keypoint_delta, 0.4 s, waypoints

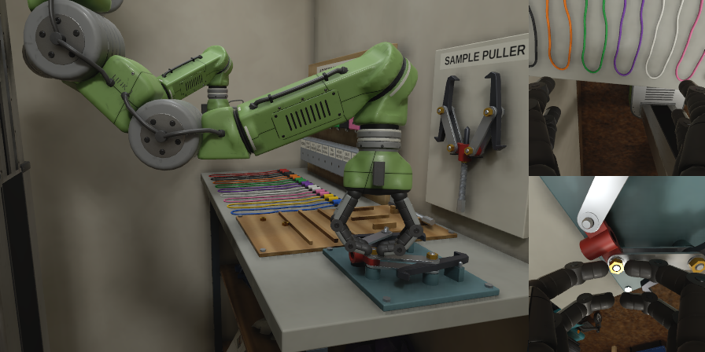R 154 217 541, -4 99 -14, 97 0 -24, 14, tips 18 -15 130, 18 15 130, -18 10 128, -18 -11 129. L -137 140 1200, 0 100 0, 31 0 -95, 126, tips 18 74 147, 18 -74 147, -18 -74 147, -18 74 147. Base. Camera 259, 0 18 98, 100 1 0

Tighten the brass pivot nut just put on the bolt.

R500499500538500475528500544t500500500i500500500m500505501r500496501 L500500500 B500500500
